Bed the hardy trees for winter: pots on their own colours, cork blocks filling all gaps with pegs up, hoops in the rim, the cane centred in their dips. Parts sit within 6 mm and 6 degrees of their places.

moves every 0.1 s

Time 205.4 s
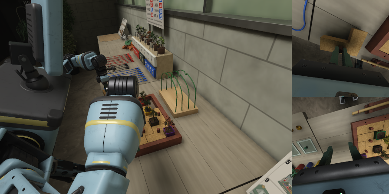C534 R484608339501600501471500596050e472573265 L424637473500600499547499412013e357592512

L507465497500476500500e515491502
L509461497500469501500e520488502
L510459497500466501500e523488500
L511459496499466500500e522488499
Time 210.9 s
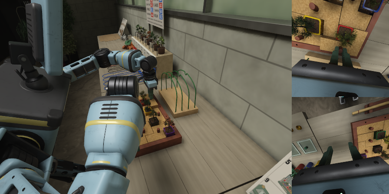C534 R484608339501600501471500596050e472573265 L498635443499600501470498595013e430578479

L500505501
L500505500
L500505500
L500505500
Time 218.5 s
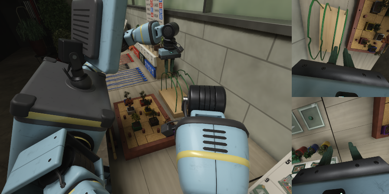C534 R531608321501600501471500596050e507577251 L526598451496600499403496476019e458557482

L497519500501499499500
L498520500
L499518500
L500515500
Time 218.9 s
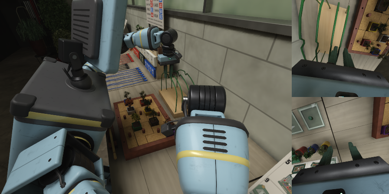C534 R531608321501600501471500596050e507577251 L525606451497600500403497475019e457561484

L500512500
L500507500
hold
hold
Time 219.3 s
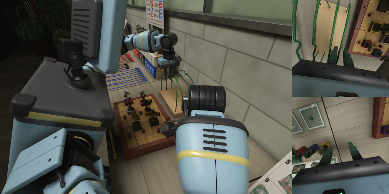C534 R531608321501600501471500596050e507577251 L525610451497600500403497475019e457562485

L500500500500500500481
hold
hold
hold
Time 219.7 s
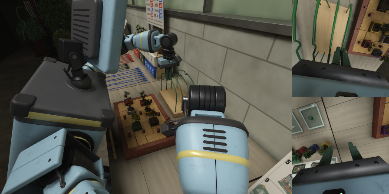C534 R531608321501600501471500596050e507577251 L525610451497600500403497475004e457562485

hold
hold
L500493500
L500486500
L501478500e501489494
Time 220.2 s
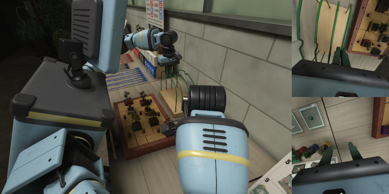C534 R531608321501600501471500596050e507577251 L525606451497600500403497475004e457561485

L500474500e500487493
L499472497500502500500e500488493
L498472493500505500500e500488492
L494469484500510500500e501486490
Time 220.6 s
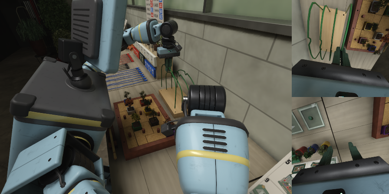C534 R531608321501600500471500596050e507577251 L525593449497600500402497480004e457556481

L490465475500515500500e501484488
L488461469500518500500e501482485
L486460465500520500500e502481482
L485464462500522500500e503483481
